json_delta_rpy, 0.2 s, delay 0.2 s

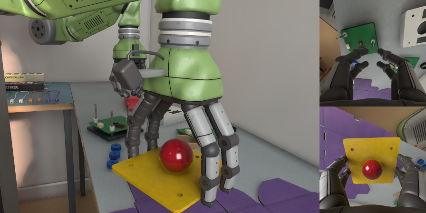R 588 -255 114, 0 0 -100, -85 52 0, 110, tips 19 -64 148, 18 62 147, -18 62 147, -18 -64 147. L 383 130 118, 7 -7 -99, 72 70 0, 20, tips 18 18 147, 18 -18 146, -18 -18 146, -18 18 147. Base. Camera 632 -545 270, -22 94 -26, 97 24 4

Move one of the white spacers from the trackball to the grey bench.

{"right": {"grip": 0.76}, "left": {"position": {"x": 0.3, "y": -0.4, "z": -18.3}}}
